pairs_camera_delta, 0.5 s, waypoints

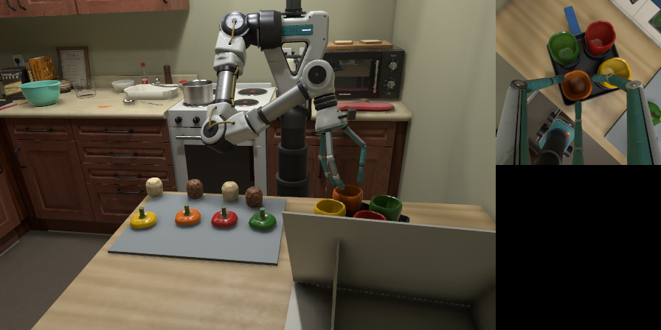R 261 46 965, 25 97 4, -97 25 4, 66, tips 0 -38 199, 34 19 200, -35 20 199. Base. Camera 544, -4 -91 -40

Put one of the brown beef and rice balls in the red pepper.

position x=-155 y=-25 z=+28 rotation rx=+8.2 ry=-35.0 rz=-0.4 grip=-8 thumb thumb_x=+0 thumb_y=+3 thumb_z=+1 index index_x=-3 index_y=-1 index_z=+0 middle middle_x=+4 middle_y=-2 middle_z=+0 | base forward=+0 left=+0 turn_left=+0.0
